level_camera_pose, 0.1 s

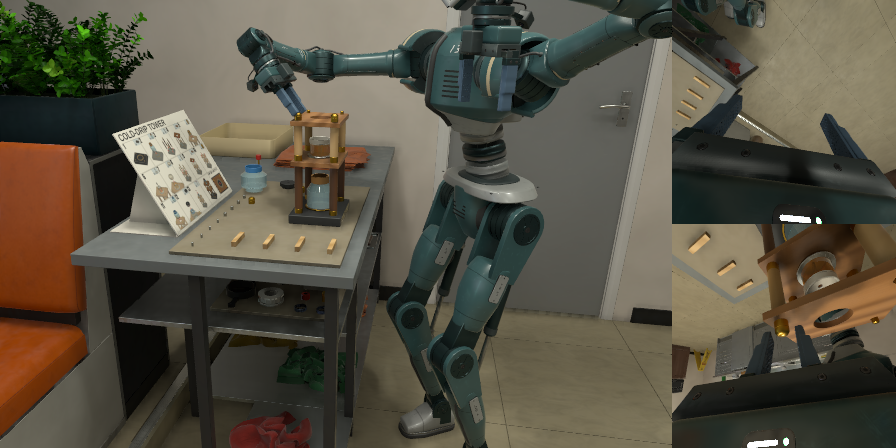R -97 215 1463, 58 77 -26, 41 0 91, 31. L 259 122 989, 0 100 0, 35 0 -94, 110. Base. Camera 534, 1 34 94, 100 -2 0
R476554616558577474541500591031 L565530497500600500535500406110 B500500500

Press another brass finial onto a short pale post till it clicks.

R476547622554581476541499591031
